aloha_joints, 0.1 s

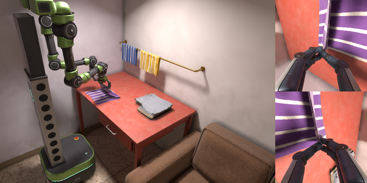R joints -24 -4 102 5 -105 25, 466 -71 905, 52 2 -85, 85 -3 52, 0, tips 0 -5 146, 12 4 147, -12 4 147. L joints -17 -6 103 0 -107 17, 468 126 904, 52 2 -85, -85 3 -52, 0, tips 0 4 146, 12 -5 147, -12 -4 146. Torso joints 758. Base. Camera -308 -1535 1747, 54 70 -47, 80 -60 4
[-0.301, -0.098, 1.804, 0.008, -1.860, 0.292, 0.00, 0.000, 0.004, 0.146, 0.012, -0.005, 0.147, -0.012, -0.004, 0.146, -0.412, -0.065, 1.774, 0.094, -1.830, 0.437, 0.00, 0.000, -0.005, 0.146, 0.012, 0.004, 0.147, -0.012, 0.004, 0.147, 0.758, 0.000, 0.000, 0.000]

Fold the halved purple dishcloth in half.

[-0.307, -0.130, 1.792, 0.031, -1.864, 0.302, 0.00, 0.000, -0.021, 0.130, 0.012, 0.016, 0.136, -0.012, 0.015, 0.137, -0.424, -0.093, 1.759, 0.120, -1.832, 0.452, 0.00, 0.000, 0.020, 0.130, 0.012, -0.015, 0.136, -0.012, -0.017, 0.136, 0.758, 0.000, 0.000, 0.000]
